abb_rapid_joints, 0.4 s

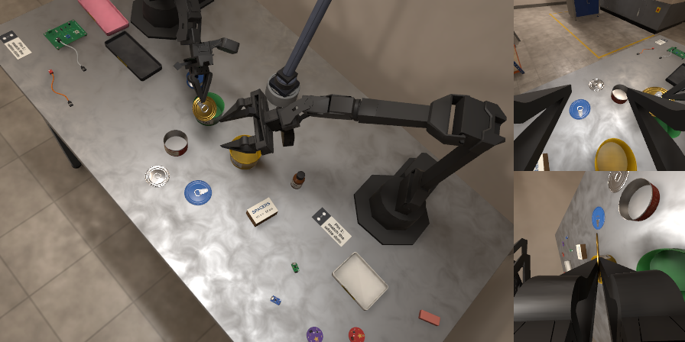R joints 65 -5 128 141 -7 125, 262 -73 144, 40 68 -62, -20 -59 -78, 0. L joints 65 -3 115 119 -23 72, 324 65 209, 64 -56 -53, -66 -75 0, 66. Camera 711 381 1028, -40 -22 -89, -68 72 13
T_ROB_R: MoveAbsJ [65.1,-4.9,127.7,140.5,-7.2,125.5], vmax, fine, tool0;
T_ROB_R: g_MoveTo 0.0;
T_ROB_L: MoveAbsJ [65.3,-3.1,115.4,119.5,-23.4,71.5], vmax, fine, tool0;
T_ROB_L: g_MoveTo 66.0;

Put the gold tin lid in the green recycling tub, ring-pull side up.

T_ROB_R: MoveAbsJ [71.1,-7.3,124.7,158.8,-27.5,117.5], vmax, fine, tool0;
T_ROB_L: g_MoveTo 65.6;
